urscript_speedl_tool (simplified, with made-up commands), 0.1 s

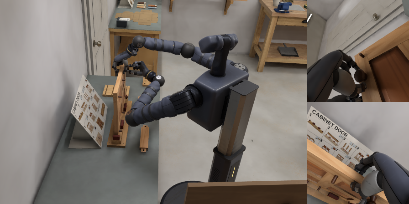R -156 908 1637, 0 100 0, -100 0 2, 18, tips 15 29 124, 24 61 125, 6 61 125, -10 43 56, -22 41 51. L -114 922 1711, -100 -9 3, -4 15 -99, 21, tips 15 -22 125, 15 -71 125, 6 -44 64, -10 -41 57, -22 -41 51. Base. Camera 1268, 3 56 82, 100 -5 0

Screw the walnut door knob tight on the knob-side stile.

right: speedl(in_tool([0.000, 0.000, 0.000, 0.00, 0.00, 0.00]), a=5)
right: rq_move(247)
right: set_thumb([0.000, 0.000, 0.000])
right: set_index([0.000, 0.000, 0.000])
right: set_middle([0.000, 0.000, 0.000])
right: set_ring([0.000, 0.000, 0.000])
right: set_little([0.000, 0.000, 0.000])
left: speedl(in_tool([-0.004, 0.005, 0.002, -0.04, -0.03, -1.79]), a=5)
left: rq_move(194)
left: set_thumb([0.000, 0.000, 0.000])
left: set_index([0.000, 0.000, 0.000])
left: set_middle([0.000, 0.000, 0.000])
left: set_ring([0.000, 0.000, 0.000])
left: set_little([0.000, 0.000, 0.000])
set_base([0.000, 0.000, 0.00])
